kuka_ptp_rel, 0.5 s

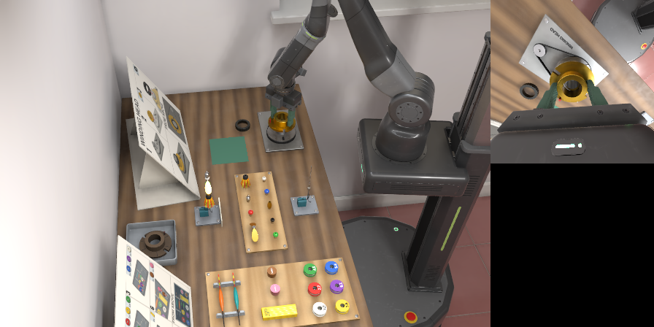R joints 15 44 109 1 27 -70, 416 -159 82, 0 0 -100, -82 57 0, 56. Torso joints 528. Camera 466 1254 1341, 4 -69 -72, -100 -5 0

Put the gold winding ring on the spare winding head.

PTP_REL {A1 0.04, A2 5.03, A3 -0.28, A4 0.12, A5 -4.78, A6 -0.17}
GRIP(45.7)
